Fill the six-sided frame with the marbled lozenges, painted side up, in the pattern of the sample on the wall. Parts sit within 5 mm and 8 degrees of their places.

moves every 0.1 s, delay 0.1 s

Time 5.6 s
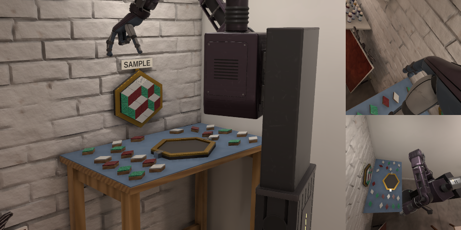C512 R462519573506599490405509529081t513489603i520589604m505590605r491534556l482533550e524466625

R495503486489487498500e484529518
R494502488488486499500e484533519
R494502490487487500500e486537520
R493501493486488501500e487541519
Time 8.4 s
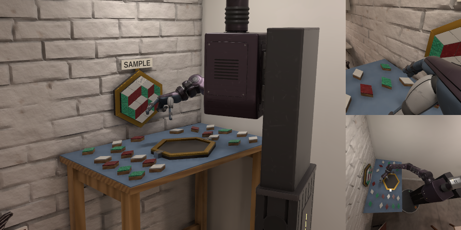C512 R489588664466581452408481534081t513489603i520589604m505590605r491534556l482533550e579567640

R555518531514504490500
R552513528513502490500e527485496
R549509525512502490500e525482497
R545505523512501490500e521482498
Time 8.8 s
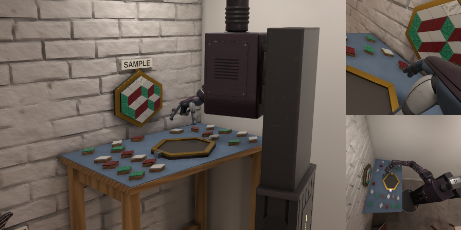C512 R512596678475592471408487536081t513489603i520589604m505590605r491534556l482533550e592562637

R540502520511500491500e517484498
R536500517510499491500e514485499
R531498515509499492500e512485499
R527497513508499493500e510487500
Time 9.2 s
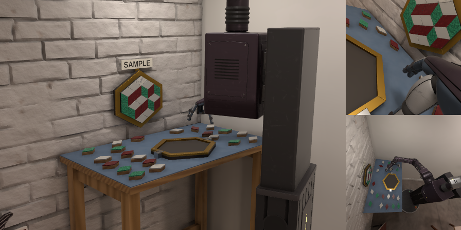C512 R531598688487598486407493535081t513489603i520589604m505590605r491534556l482533550e600555636

R522497511507498494500e508488500
R518497509506498494500e505490501
R514496507504499495500e504491501
R510497505503499496500e503493501
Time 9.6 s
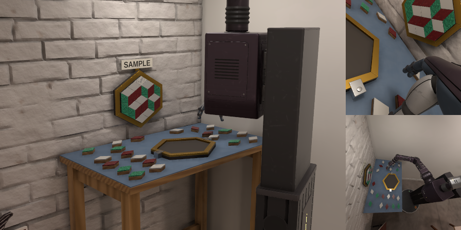C512 R541597694496600496405497532081t513489603i520589604m505590605r491534556l482533550e603550636

R506498503502499498500
R503498501502500499500
R501499500
hold
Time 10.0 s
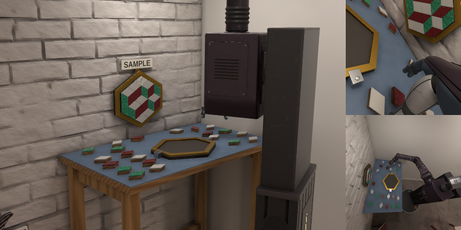C512 R545596696500600500405500532081t513489603i520589604m505590605r491534556l482533550e604548636

hold
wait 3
R498499498
hold
hold
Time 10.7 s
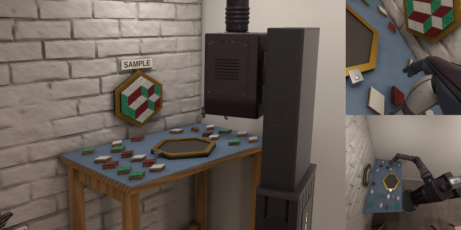C512 R544596696500600500405500532081t513489603i520589604m505590605r491534556l482533550e604548636

hold
R499503498t500508501i500490501m500492500
R499507498t500512501i500485501m500488500
R499511499t500513501i500487500m500488500
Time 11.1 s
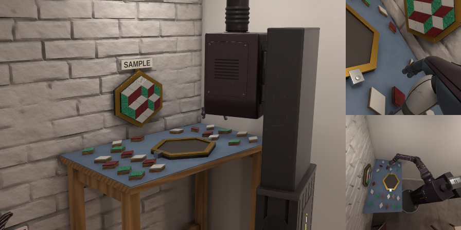C512 R544597695500600500405500532078t513494604i520583605m505585605r491534556l482533550e604548635

R499513499500499500500t500512500i500490500m500488500
R499514498t500505500i500495500m500495500
R499515498t500505500i500497500m500495500
R498515498t500504500m500499500
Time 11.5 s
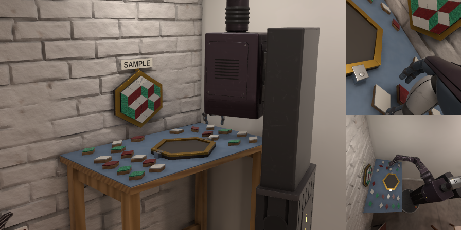C512 R544602695500600500405500531053t513506605i520571605m505573605r491534556l482533550e604550635

R499515498t500513499i500495500m500495499r500500498l500500499
R499514499t500504500i500497500m500498500r500500499l501500500
R499514499t500498500i500501500r500501500l500500501
R499512498500500499500r500500501l500500501
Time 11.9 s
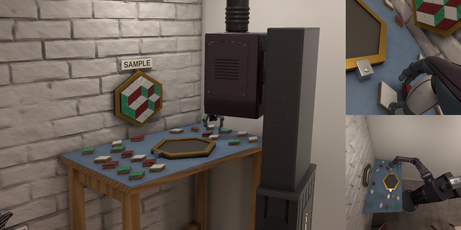C512 R544609695500600500405500531042t513514604i520567605m505570605r492534555l482533549e602553635

R499509498i500502500
R499504499
hold
hold
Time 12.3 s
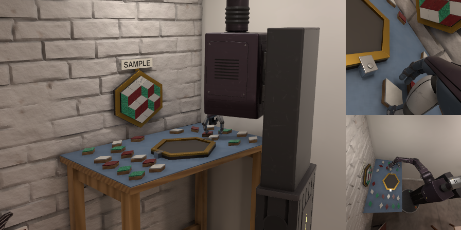C512 R544612695500600500405500531048t513509604i520570605m505570605r492534556l482533550e601554635

R499509499500499500500t500505500i500495500m500495500e497502501
R499517499500499501500e494506501
R499514499t500505500i500495500m500495500
R499505499t500504500i500495500m500495500
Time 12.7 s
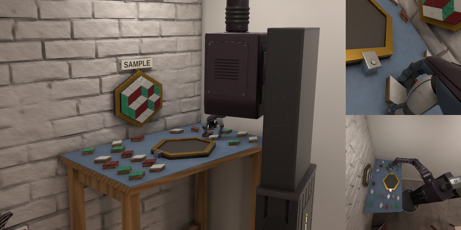C512 R544616695500600500405500530040t513513605i520565605m505566605r492534556l482533550e600555635

Rt500504500i500495500m500495500
Rt500504500i500495500m500495500
Rt500499500i500495500m500495500
R499498499t500503500i500499500m500499500
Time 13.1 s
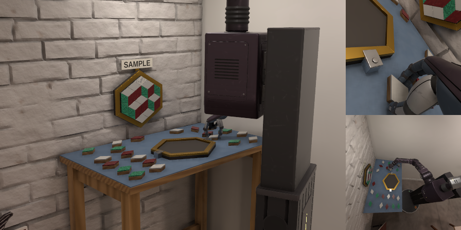C512 R544617694499600500405500530033t513515605i520561606m505561606r492534556l482533550e600556635

R500489499501500500500t500507499i500498499m500498499r500500498l500500498
R498478499501500501500t501509499m500499499
R490471494501499502500t501509499i500497500m500497499r500500497l501500498
R480471488501499502500t501507499m500496499l501500498
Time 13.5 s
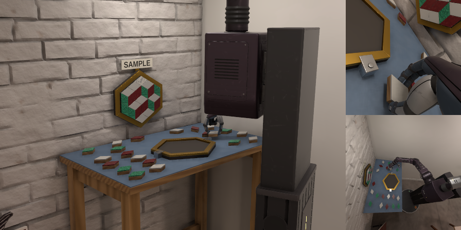C512 R543611694498600501405498530032t513516605i520561605m505561605r492534554l482533549e601554635

R468481483501500502500i499495500r500500498
R459493479501500503500i499495499r500500498l500500498
R455499477500500504500
R455500476500500503500
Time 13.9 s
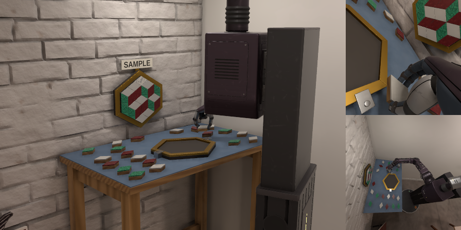C512 R529605687495600502405495529032t513516605i520560606m505560605r492533551l482533546e602552636

R456499476501500503500
R456499476501499503500t500507499i500497499r500501499l500501499
R456500476501499503500
R456500477501500503500
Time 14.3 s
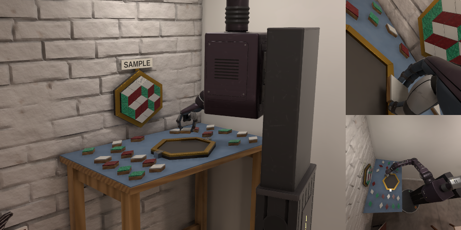C512 R511605678491600503405491529032t513516605i520560605m505560605r492534551l482534546e596553640

R464504481501500504500
R472506485
R485505490500500502500
hold
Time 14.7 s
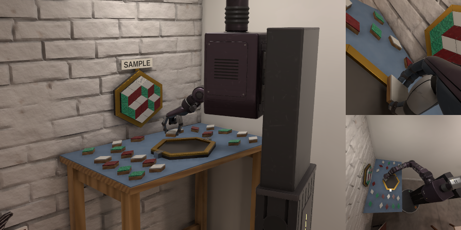C512 R497607671487599504405487529032t513516605i520560605m505560605r492534550l482534545e588559641

R500500499
hold
hold
hold
R499511498501500500500
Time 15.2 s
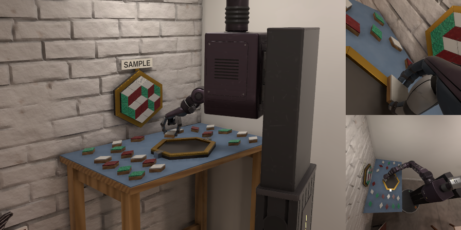C512 R497607670487599504405486529032t513516605i520560605m505560605r492534550l482534545e587561640

R499520498
R500518499
R500509501
hold
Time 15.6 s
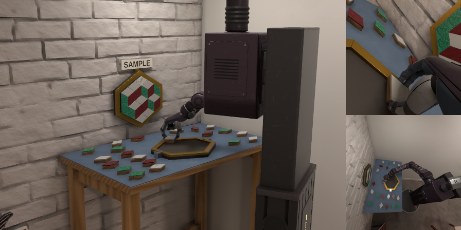C512 R497613670487599505405486529032t513516605i520560605m505560605r492534550l482534545e586564639

hold
R499500499501500499500
hold
hold
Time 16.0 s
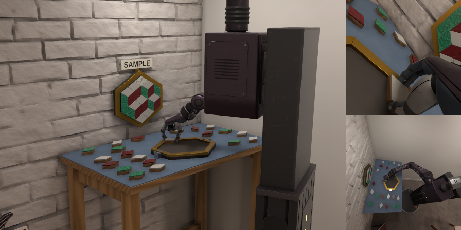C512 R497613671487599505405486529032t513516605i520560605m505560605r492534550l482534545e586564639

hold
Rt500504500i500498500m500498500
Rt500499500i500499500m500499500
Rt500498500i500502500m500502500
Rt500496500i500504500m500504500
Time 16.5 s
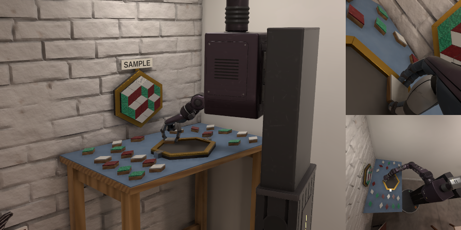C512 R497613671487599506405486529033t513515605i520561605m505561606r492534550l482534545e586564639

Rt500493500i500509500m500510500r500500501l500500501
Rt500495500m500508500r500500503l500499502
Rr500500504l500499503
Rr500500504
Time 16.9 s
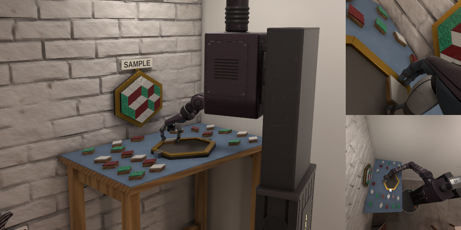C512 R497614671487599506405486529047t513509605i520568605m505569606r492534551l482534546e586564639

R498500500r500500502l501499502
R495500501r500500501l500500501
R493499501m500499500r500500501l500500502
R494500501t500501500l500500501
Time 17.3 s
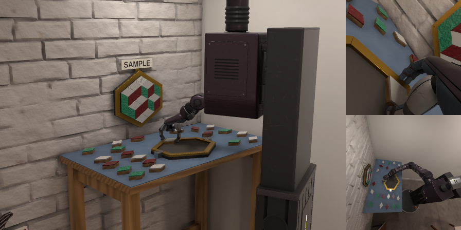C512 R496614671487599506405486529049t513508605i520570605m505570606r492534555l482533549e585564639

R498499500
R503498498
R505490498500502500500
R503477498499506500500
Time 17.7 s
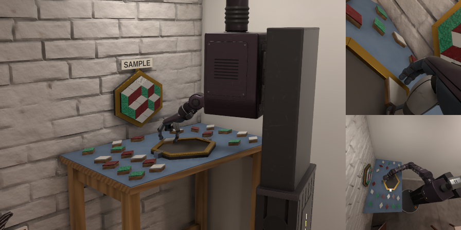C512 R495613671487599506405486529048t513509605i520570605m505569606r492534556l482533550e584565639

R504474502499511500500
R511484508499515499500
R519494515498518499500
R527498521498519499500
